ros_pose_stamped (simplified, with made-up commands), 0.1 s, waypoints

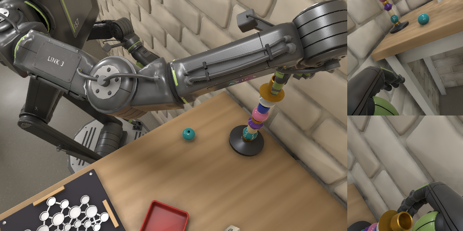R 623 -239 1164, -1 -1 -100, 42 91 -1, 23, tips 15 27 124, 24 67 125, 6 64 124, -10 41 57, -22 41 52. L 289 -7 862, 16 -28 -95, -87 41 -27, 96, tips 15 12 123, 21 -106 124, 4 -106 125, -13 -107 122, -28 -104 102. Base. Camera 434 -613 1553, -6 56 -83, 99 11 1
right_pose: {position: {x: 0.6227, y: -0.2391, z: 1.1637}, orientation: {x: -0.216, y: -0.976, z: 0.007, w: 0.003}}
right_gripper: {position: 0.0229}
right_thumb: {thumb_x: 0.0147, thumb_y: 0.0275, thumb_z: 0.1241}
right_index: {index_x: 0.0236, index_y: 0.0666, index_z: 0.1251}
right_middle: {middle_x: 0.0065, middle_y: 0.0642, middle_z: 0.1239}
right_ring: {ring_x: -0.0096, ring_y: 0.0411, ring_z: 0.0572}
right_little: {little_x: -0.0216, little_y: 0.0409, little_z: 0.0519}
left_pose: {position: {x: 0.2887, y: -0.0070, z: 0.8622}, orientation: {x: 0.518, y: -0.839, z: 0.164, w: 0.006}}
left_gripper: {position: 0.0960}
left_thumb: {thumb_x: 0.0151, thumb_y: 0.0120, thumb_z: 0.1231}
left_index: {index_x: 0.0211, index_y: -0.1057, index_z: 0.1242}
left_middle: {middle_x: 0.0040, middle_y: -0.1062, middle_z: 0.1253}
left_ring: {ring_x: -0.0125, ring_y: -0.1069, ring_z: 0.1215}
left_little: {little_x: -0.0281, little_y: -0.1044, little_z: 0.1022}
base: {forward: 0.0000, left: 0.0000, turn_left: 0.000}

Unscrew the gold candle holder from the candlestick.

right_pose: {position: {x: 0.6229, y: -0.2374, z: 1.1637}, orientation: {x: -0.196, y: -0.981, z: 0.004, w: 0.005}}
right_gripper: {position: 0.0300}
right_thumb: {thumb_x: 0.0147, thumb_y: 0.0231, thumb_z: 0.1244}
right_index: {index_x: 0.0236, index_y: 0.0708, index_z: 0.1252}
right_middle: {middle_x: 0.0061, middle_y: 0.0688, middle_z: 0.1239}
right_ring: {ring_x: -0.0097, ring_y: 0.0408, ring_z: 0.0574}
right_little: {little_x: -0.0216, little_y: 0.0404, little_z: 0.0530}
left_pose: {position: {x: 0.2890, y: -0.0073, z: 0.8620}, orientation: {x: 0.517, y: -0.841, z: 0.161, w: 0.006}}
base: {forward: -0.0001, left: 0.0001, turn_left: 0.000}
